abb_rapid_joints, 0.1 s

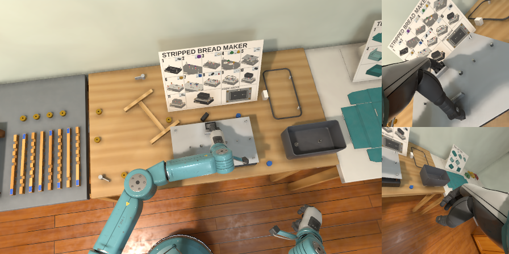R joints 138 71 -88 133 85 -108 85, 418 -321 263, 0 0 -100, 87 -49 0, 26, tips 15 26 125, 24 67 126, 7 67 126. L joints 101 -3 -85 63 49 -93 84, 637 -15 104, -1 3 -100, -93 -37 0, 96, tips 17 20 119, 21 -114 120, 4 -113 121. Torso joints 210. Base. Camera 334 11 1195, 31 8 -95, 24 -97 0
T_ROB_R: MoveAbsJ [138.5,70.9,-88.4,133.3,85.4,-107.5,84.9], vmax, fine, tool0;
T_ROB_R: g_MoveTo 26.1;
T_ROB_R: Set_thumb [14.6,25.9,124.7];
T_ROB_R: Set_index [24.2,67.0,125.6];
T_ROB_R: Set_middle [6.5,67.2,125.5];
T_ROB_L: MoveAbsJ [100.8,-2.9,-84.6,63.2,49.0,-93.1,84.4], vmax, fine, tool0;
T_ROB_L: g_MoveTo 96.0;
T_ROB_L: Set_thumb [16.5,20.4,118.6];
T_ROB_L: Set_index [21.3,-114.2,119.5];
T_ROB_L: Set_middle [4.0,-113.1,120.8];
Set_torso [210.3];
Set_base [0.0,0.0,0.0];

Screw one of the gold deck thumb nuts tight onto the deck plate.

T_ROB_R: g_MoveTo 26.2;
T_ROB_R: Set_thumb [14.7,26.5,124.7];
T_ROB_R: Set_middle [6.5,66.8,125.5];
T_ROB_L: MoveAbsJ [101.7,-2.8,-85.9,63.0,50.7,-92.4,84.8], vmax, fine, tool0;
T_ROB_L: Set_thumb [15.4,20.3,118.5];
T_ROB_L: Set_index [21.4,-114.8,119.1];
T_ROB_L: Set_middle [4.0,-113.0,120.9];
Set_base [0.1,0.1,0.0];
